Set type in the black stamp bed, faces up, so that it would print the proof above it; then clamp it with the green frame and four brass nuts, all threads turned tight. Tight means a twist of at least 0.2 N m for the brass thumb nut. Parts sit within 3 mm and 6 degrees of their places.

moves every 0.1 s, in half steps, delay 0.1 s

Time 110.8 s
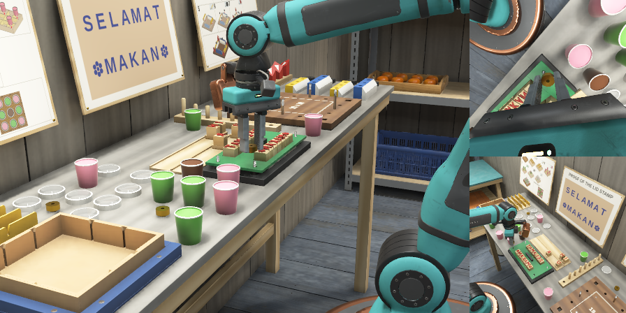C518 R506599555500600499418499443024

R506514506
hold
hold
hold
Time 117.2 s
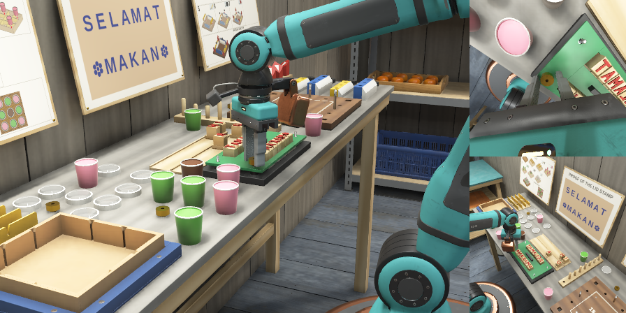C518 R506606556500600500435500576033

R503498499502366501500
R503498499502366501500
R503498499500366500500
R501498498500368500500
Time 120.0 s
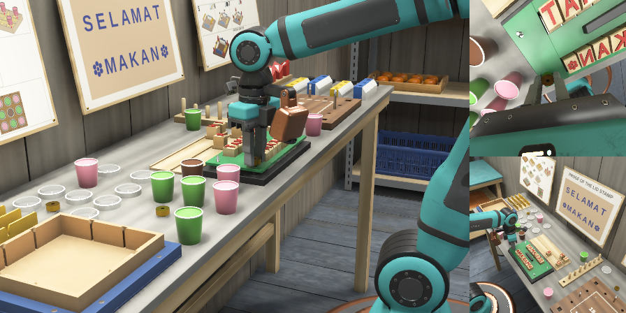C518 R506606556500600500580500560023

R501498498500634500500
R501498498500634500500
R501498498500634500500
R501498498500634500500
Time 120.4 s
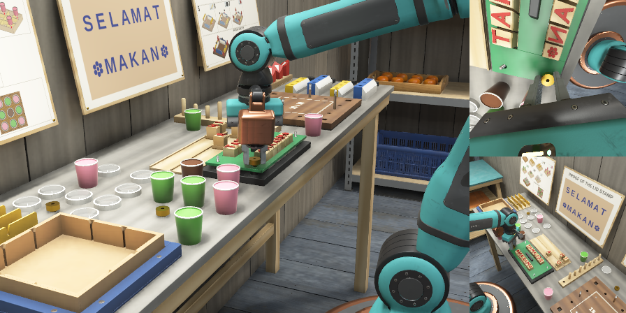C518 R506606556500600500599500483023

R501498498500634500500
R501498498500634500500
R501498498500634500500
R501498498500634500500
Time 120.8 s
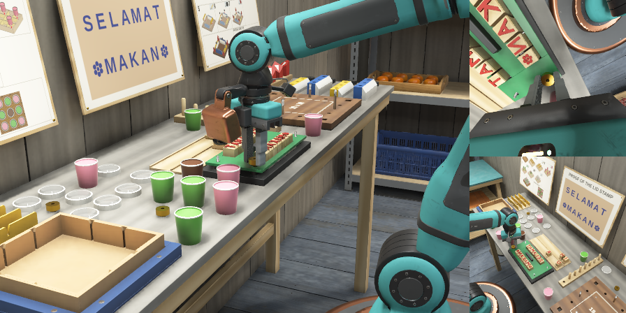C518 R506606556501600500555499416023

R501498498500634500500
R501498498500634500500
R501498498500634500500
R501498498500634500500
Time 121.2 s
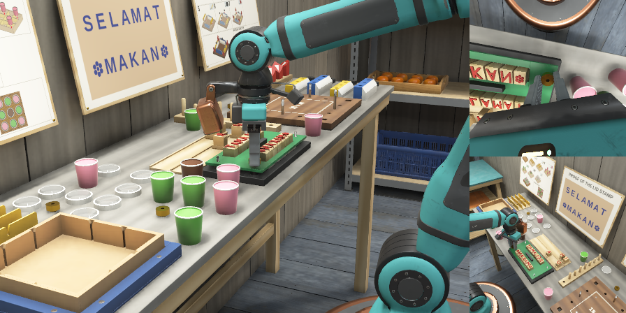C518 R506606556500600499476500403023

R501498498500634500500
R501498498500634500500
R501498498500632500500
R501498498500632500500
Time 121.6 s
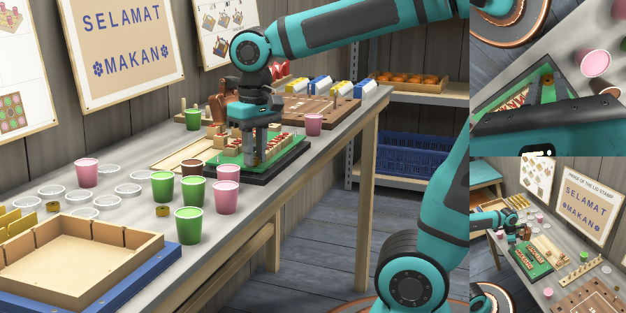C518 R506606556500600499413500451023

R501498498500634500500
R501498498500634500500
R501498498500634500500
R501498498500634500500
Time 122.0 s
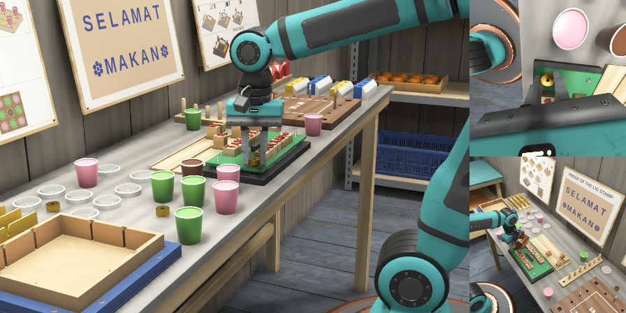C518 R506606556500600500405500530023

R501498498500634500500
R501498498500634500500
R501498498500634500500
R501498498500626500500
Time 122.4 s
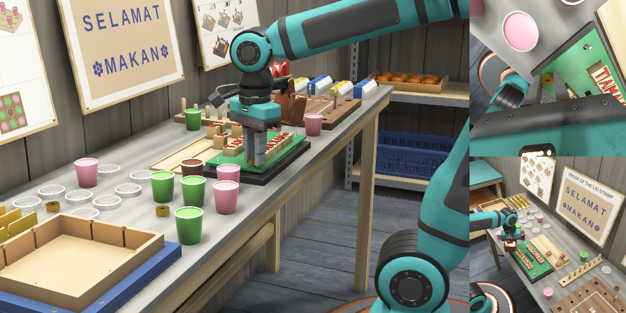C518 R506606556500600500457500590023

R501498498500588500500
R501498498500544500500
R501498498500514500500
hold
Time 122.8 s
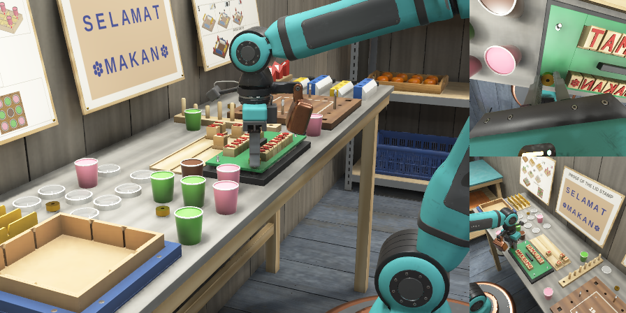C518 R506606556500600500505500600023

hold
R501498498500496500510
R501498498500488500500
R503498499500450500500
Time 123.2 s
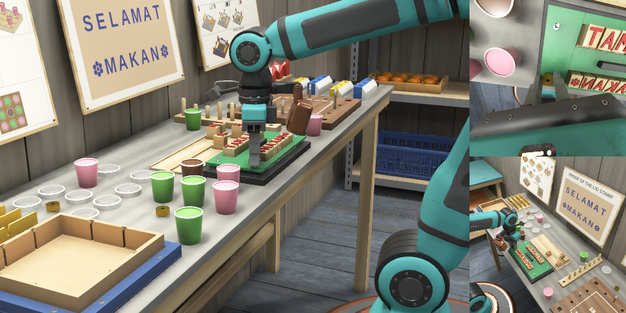C518 R506606556500600500505500600033

R502498501500408500500
R502498501500378500500
R500498500500368500500
R501498498500366500500
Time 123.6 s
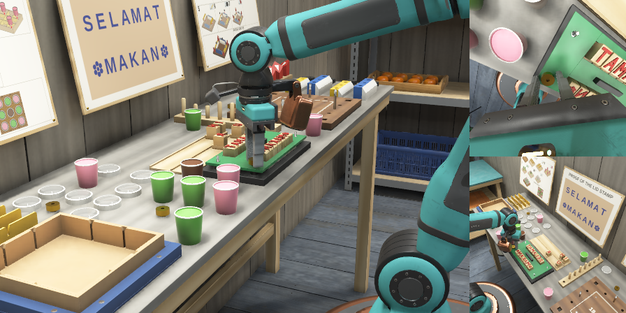C518 R506606556500600500452500588033

R501498498500366500500
R503498499500366500500
R503498499500366500500
R503498499502366501500
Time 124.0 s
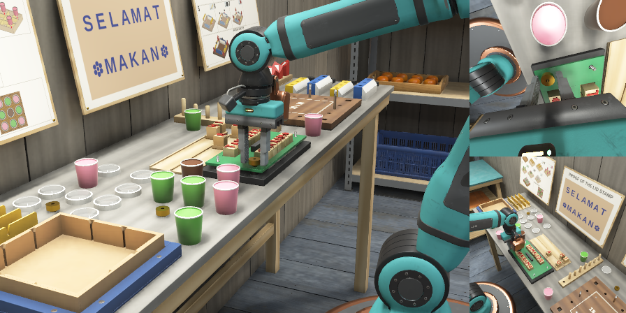C518 R506606556500600500403500525033

R501498498501366503500
R500498500499368502500
R502498501500368500500
R502498501500366500500
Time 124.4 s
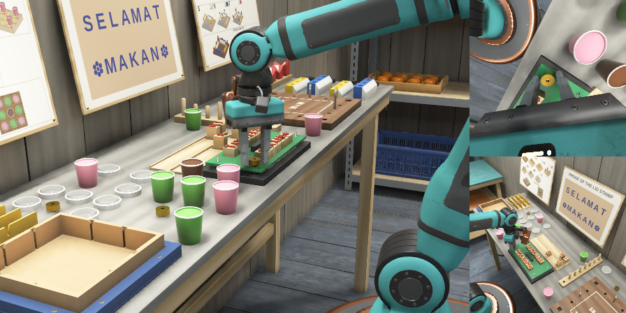C518 R506606556500600500416500446033

R503498499500366500500
R501498498500366500500
R501500498500366500500
R500500500500366500500
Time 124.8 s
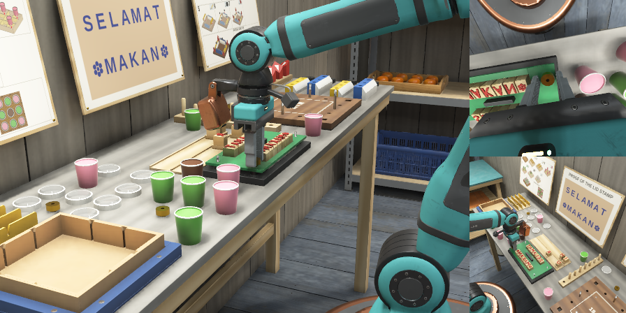C518 R506606556500600500482500402033

R502498501500366500500
R502498501500366500500
R503498499500366500500
R503498499498368499500
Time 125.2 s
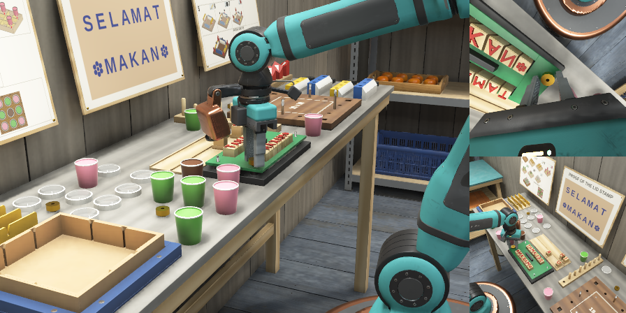C518 R506606556500600500560500420033

R503498499498368499500
R500498500498366499500
R500498500500366500500
R500498500500366500500
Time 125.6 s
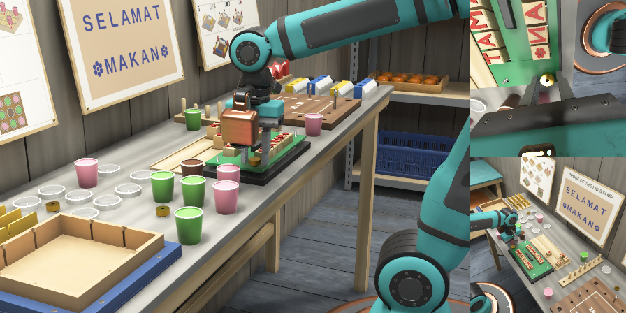C518 R506606556500600500599500489033

R503498499500366500500
R503498499500366500500
R501498498500374500482
R500498500500414500500
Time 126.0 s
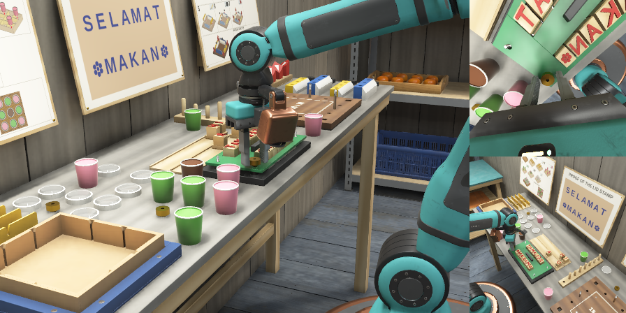C518 R506606556500600500576500565033

R500498500500466500500
R500498500500536500500
R500500500500590500500
R503500499500622500500
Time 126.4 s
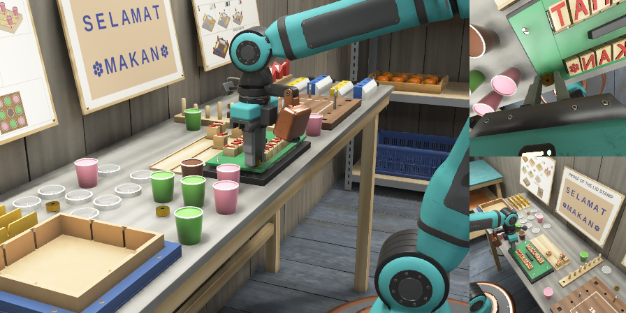C518 R506606556500600500567500574024

R503500499500632500500
R503500499500634500500
R501500498500634500500
R501500498500634500500
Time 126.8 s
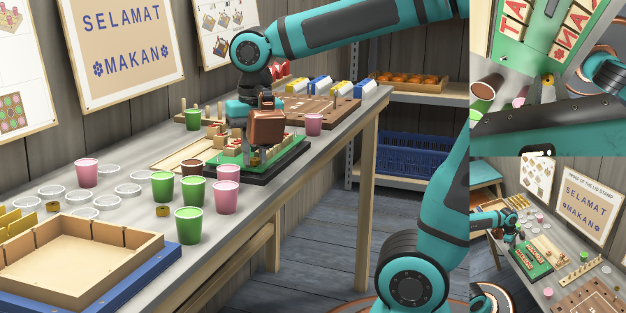C518 R506606556500600500600500503023

R501500498500634500500
R501500498500634500500
R501500498500634500500
R501500498500634500500
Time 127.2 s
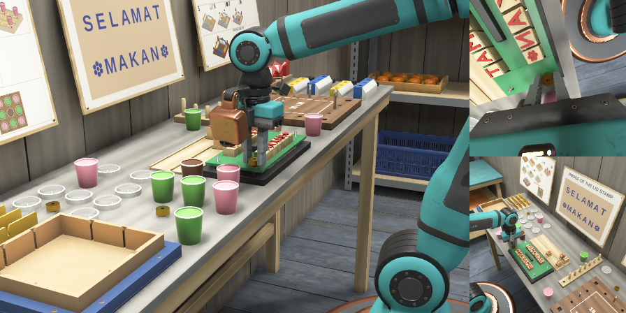C518 R506606556500600500571500429023

R501500498500634500500
R501500498500634500500
R501500498500632500500
R501500498500632500500
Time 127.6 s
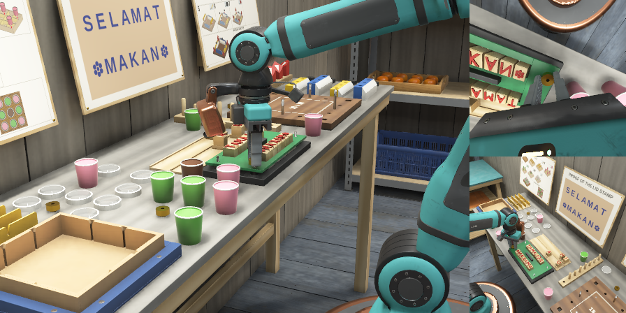C518 R506606556500600500496500400023

R501500498500634500500
R501500498500634500500
R501500498500634500500
R501500498500634500500
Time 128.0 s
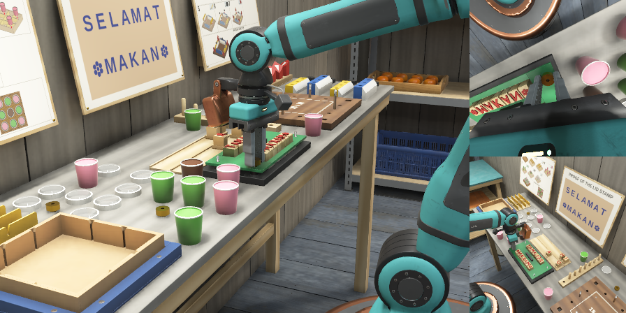C518 R506606556500600500425500434023

R500500500500634500500
R500500500500634500500
R500500500500634500500
R501500498500634500500
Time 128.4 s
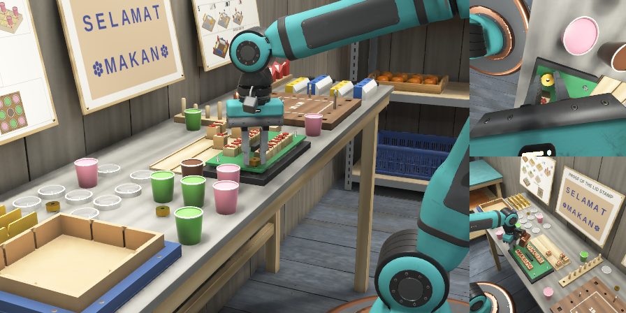C518 R506606556500600500401500510023

R501500498500634500500
R503500499500634500500
R503500499500634500500
R503500499500634500500
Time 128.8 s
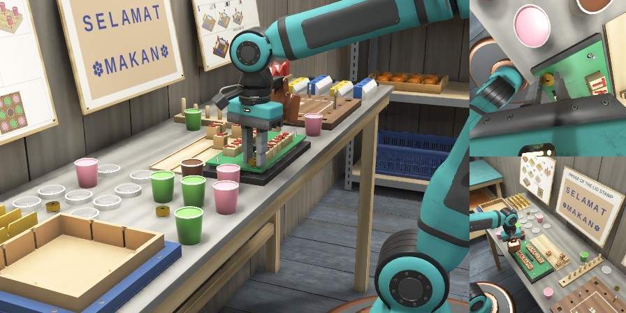C518 R506606556500600500440500580023

R503500499500626500500
R503500499500588500500
R503500499500544500500
hold
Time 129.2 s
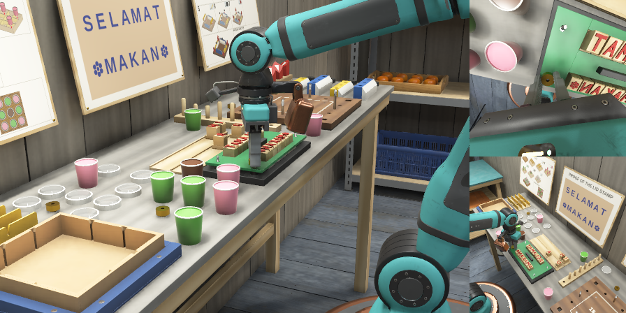C518 R506606556500600500502500600023

hold
R503500499500500500500
R503500499500500500510
R503500499500498500500
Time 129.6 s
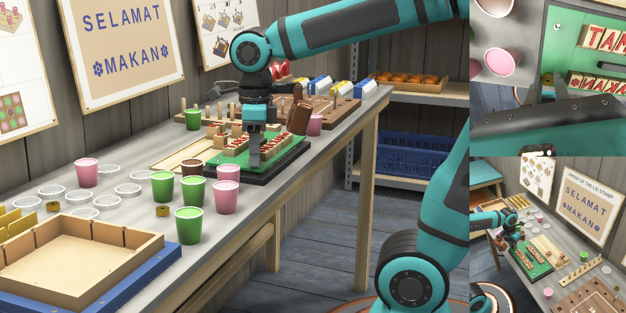C518 R506606556500600500505500600025

R500498500500488500500
R500496500500450500500
R500498500500408500500
R503498499500378500500
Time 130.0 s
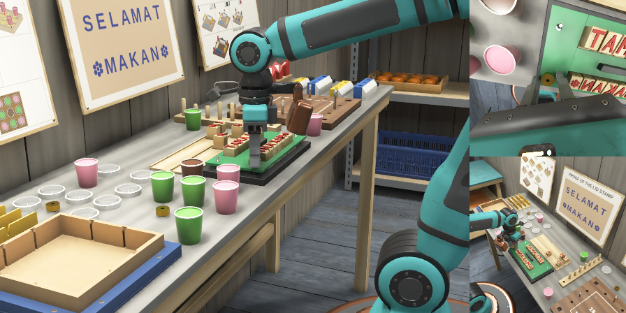C518 R506606556500600500489500599033

R503498499500368500500
R501498498502366501500
R501498498502366501500
R501498498500366500500
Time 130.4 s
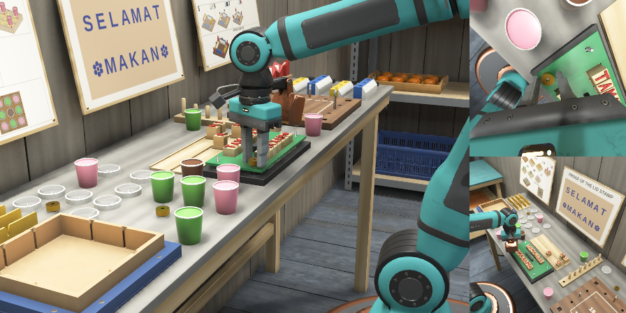C518 R506606556500600500421500561033

R503498499500366500500
R502498501500366500500
R502498501500366500500
R501498498500368500500
